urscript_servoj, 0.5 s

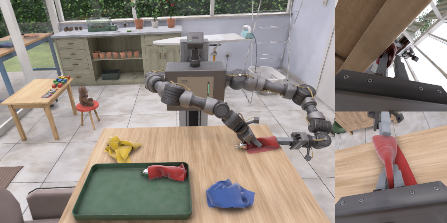R joints 102 -17 -108 75 -25 12 101, 455 305 20, -6 70 -71, 100 8 -1, 13. L joints 47 77 -65 85 -22 81 -11, 449 405 29, 4 -100 2, 50 4 87, 19. Torso joints 492. Base. Camera 1459 -66 756, -88 -7 -48, -6 100 -4
servoj([1.7770, -0.2979, -1.8868, 1.3164, -0.4448, 0.2158, 1.7657]) # right
rq_move(225) # right
servoj([0.8151, 1.3433, -1.1336, 1.4899, -0.3847, 1.4061, -0.1913]) # left
rq_move(212) # left
set_torso([0.492])
set_base([0.000, 0.000, 0.0000])

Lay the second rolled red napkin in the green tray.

servoj([1.7762, -0.2984, -1.8872, 1.3153, -0.4445, 0.2159, 1.7653]) # right
rq_move(229) # right
servoj([0.9861, 1.3491, -1.3374, 1.3660, -0.4135, 1.5306, -0.2518]) # left
